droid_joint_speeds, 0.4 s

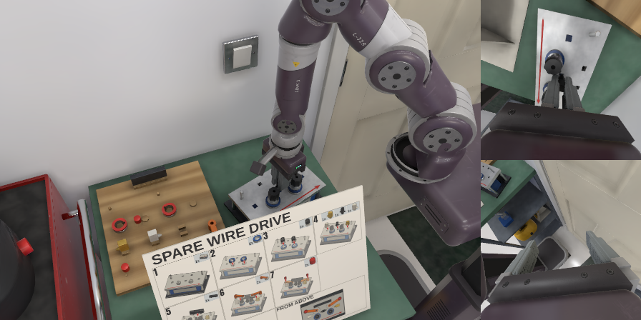R joints 52 2 46 123 58 47 20, 271 -234 188, 32 59 -74, 82 -56 -9, 94. L joints 57 44 -8 144 2 1 -133, 207 412 106, 0 0 -100, 97 26 0, 13. Torso joints 833. Base. Camera -293 706 884, 59 -23 -77, -36 -93 0

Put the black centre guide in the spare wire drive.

[0.00, 0.00, 0.00, 0.00, 0.00, 0.00, 0.00, 0.00, -0.01, 0.03, 0.01, -0.02, 0.00, -0.01, 0.02, 1.00, 0.000, 0.000, 0.000, 0.000]
